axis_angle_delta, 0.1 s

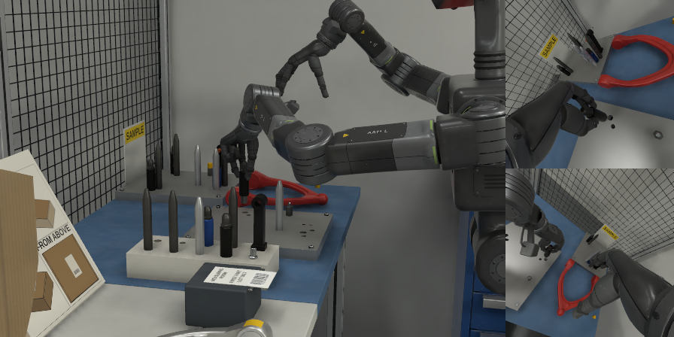R 452 -276 315, 0 1 -100, 100 -1 0, 96, tips 15 -12 123, 21 106 124, 4 106 125, -13 107 122, -28 104 102. L 574 -145 128, 0 0 -100, -70 71 1, 16, tips 15 -30 124, 25 -60 126, 6 -61 125, -10 -42 56, -22 -42 51. Base. Camera 157 1599 562, 21 -95 -23, -98 -22 0

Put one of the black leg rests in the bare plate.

right position: 0.0 0.1 0.0; rotation: -0.90 0.30 0.33 0.1; thumb: 0.0 0.0 0.0
left position: -0.2 -0.5 -0.7; rotation: -0.97 -0.23 0.02 0.3; gripper: 0.1; thumb: 0.2 -2.1 -0.7; index: -0.2 1.1 -0.4; middle: 0.0 0.9 -0.4; ring: -0.1 0.0 0.1; little: 0.0 0.0 0.0
base: 0.0 0.0 0.0
